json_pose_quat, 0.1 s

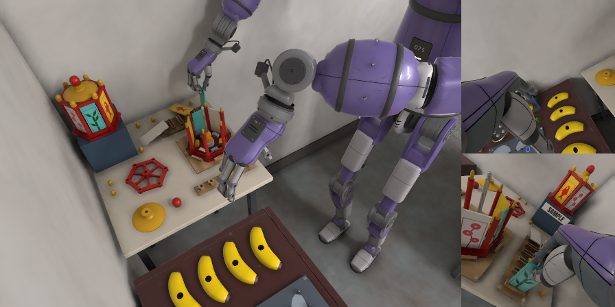R 390 -528 914, 9 -1 -100, 99 -14 9, 2, tips 15 39 124, 23 56 126, 6 56 125, -10 40 66. L 605 -7 1113, 0 0 -100, -100 0 0, 96, tips 15 12 123, 21 -106 124, 4 -106 125, -13 -107 122. Base. Camera 846 323 1632, -36 -56 -75, -79 61 -8
{"right": {"position": [0.390, -0.528, 0.914], "rotation": [0.033, 0.753, 0.657, 0.030], "gripper": 0.002, "thumb": [0.015, 0.039, 0.124], "index": [0.023, 0.056, 0.126], "middle": [0.006, 0.056, 0.125], "ring": [-0.010, 0.040, 0.066]}, "left": {"position": [0.605, -0.007, 1.113], "rotation": [0.000, 0.708, -0.707, 0.000], "gripper": 0.096, "thumb": [0.015, 0.012, 0.123], "index": [0.021, -0.106, 0.124], "middle": [0.004, -0.106, 0.125], "ring": [-0.013, -0.107, 0.122]}, "base": [0.000, 0.000, 0.000]}

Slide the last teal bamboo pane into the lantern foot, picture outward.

{"right": {"position": [0.390, -0.528, 0.916], "gripper": 0.000, "thumb": [0.016, 0.045, 0.122], "index": [0.023, 0.051, 0.124], "middle": [0.006, 0.053, 0.124], "ring": [-0.010, 0.040, 0.064]}}
